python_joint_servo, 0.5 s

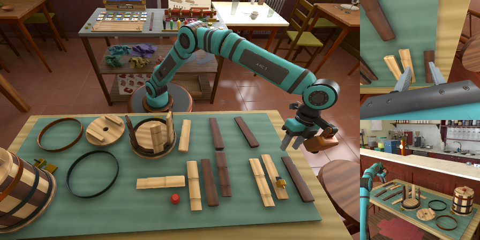R joints -62 30 64 -13 77 35, 536 795 105, 27 4 -96, -47 88 -9, 46. Base. Camera 1002 485 661, -62 -18 -76, -32 95 3
arm.servo_j([-1.084, 0.520, 1.112, -0.223, 1.345, 0.614])
arm.gripper.move(0.046)
base.move(0.000, 0.000, 0.000)

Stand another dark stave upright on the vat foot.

arm.servo_j([-1.099, 0.532, 1.164, -0.247, 1.184, 0.776])
